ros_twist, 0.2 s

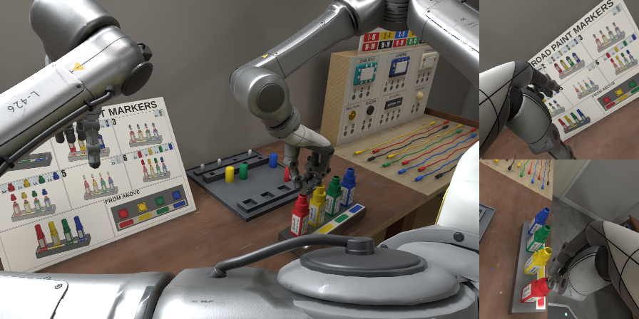R 465 -141 162, -1 -2 -100, -34 -94 2, 3, tips 17 40 134, 25 58 135, 7 60 135, -11 47 60. L 635 229 274, 0 0 -100, -100 0 0, 104, tips 9 10 133, 25 -112 135, 7 -113 135, -11 -113 131. Base. Camera 41 371 530, 70 -56 -44, -61 -79 3

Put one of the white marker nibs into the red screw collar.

right_twist: {linear: {x: 0.002, y: 0.001, z: -0.014}, angular: {x: 0.00, y: 0.00, z: 0.00}}
right_gripper: {position: 0.000}
right_thumb: {thumb_x: 0.000, thumb_y: 0.000, thumb_z: 0.000}
right_index: {index_x: 0.000, index_y: 0.000, index_z: 0.000}
right_middle: {middle_x: 0.000, middle_y: 0.000, middle_z: 0.000}
right_ring: {ring_x: 0.000, ring_y: 0.000, ring_z: 0.000}
left_twist: {linear: {x: 0.000, y: 0.000, z: 0.000}, angular: {x: 0.00, y: 0.00, z: 0.00}}
left_gripper: {position: 0.104}
left_thumb: {thumb_x: 0.000, thumb_y: 0.000, thumb_z: 0.000}
left_index: {index_x: 0.000, index_y: 0.000, index_z: 0.000}
left_middle: {middle_x: 0.000, middle_y: 0.000, middle_z: 0.000}
left_ring: {ring_x: 0.000, ring_y: 0.000, ring_z: 0.000}
cmd_vel: {linear: {x: 0.000, y: 0.000}, angular: {z: 0.00}}
